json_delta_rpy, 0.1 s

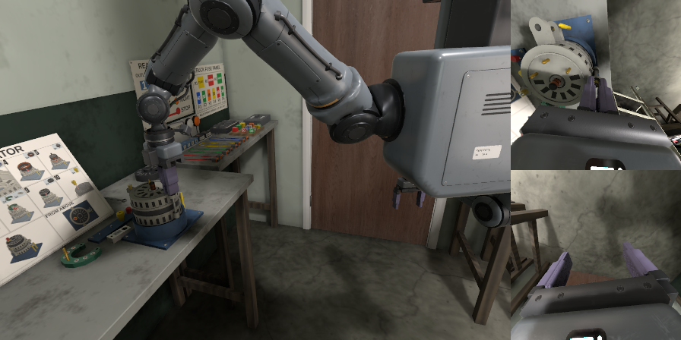R 480 -203 645, 0 0 -100, 0 100 0, 94. L 116 674 985, 0 0 -100, -68 -73 0, 9. Base. Camera -547 474 1288, 92 -3 -38, -6 -100 -7

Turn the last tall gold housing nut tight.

{"left": {"position": {"x": -0.4, "y": -0.2, "z": 0.0}, "rotation": {"roll": 0.0, "pitch": 0.0, "yaw": -1.4}, "grip": 0.26}}
